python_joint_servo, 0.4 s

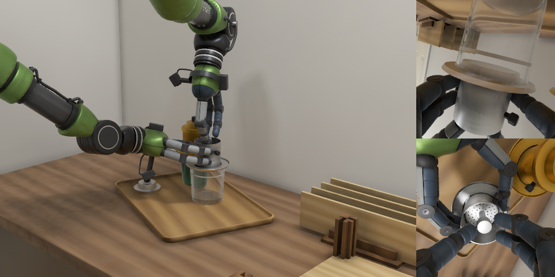R joints -21 43 30 -1 -107 -1, 601 -20 163, 10 4 -99, 92 38 11, 20, tips 0 -19 145, 12 18 147, -12 18 147. L joints -18 10 42 15 25 -103, 599 -14 115, 60 -78 -19, 76 63 -15, 53, tips 0 34 146, 12 -34 146, -12 -37 146. Torso joints 812. Base. Camera -383 -857 532, 73 62 -28, 65 -76 1
right.servo_j([-0.370, 0.755, 0.530, -0.012, -1.872, -0.020])
right.gripper.move(0.020)
right.move_thumb(0.000, -0.019, 0.145)
right.move_index(0.012, 0.018, 0.147)
right.move_middle(-0.012, 0.018, 0.147)
left.servo_j([-0.314, 0.170, 0.732, 0.263, 0.440, -1.790])
left.gripper.move(0.053)
left.move_thumb(0.000, 0.034, 0.146)
left.move_index(0.012, -0.034, 0.146)
left.move_middle(-0.012, -0.037, 0.146)
torso.move(0.812)
base.move(0.000, 0.000, 0.000)

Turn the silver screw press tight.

right.servo_j([-0.425, 0.680, 0.659, -0.417, -1.769, -0.778])
right.move_thumb(0.000, -0.020, 0.145)
left.servo_j([-0.314, 0.173, 0.726, 0.259, 0.439, -1.786])
left.gripper.move(0.038)
left.move_thumb(0.000, 0.023, 0.143)
left.move_index(0.012, -0.023, 0.145)
left.move_middle(-0.012, -0.025, 0.145)
